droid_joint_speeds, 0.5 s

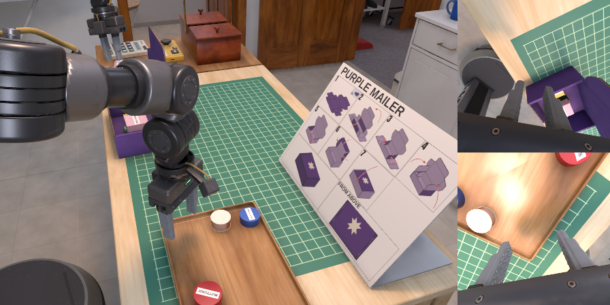R joints 107 65 -126 102 -68 3 4, 447 -502 81, 0 1 -100, -86 -51 -1, 68. L joints 100 34 -103 101 -70 12 19, 535 194 162, 0 -22 -97, 65 -74 17, 29. Torso joints 774. Base. Camera 259 -1010 624, 41 70 -58, 86 -50 0

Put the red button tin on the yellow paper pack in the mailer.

[-0.06, 0.21, 0.03, -0.65, -0.03, 0.17, -1.35, 0.38, 0.01, 0.00, 0.00, 0.00, -0.01, 0.01, 0.00, 0.74, -0.006, 0.000, 0.000, 0.000]
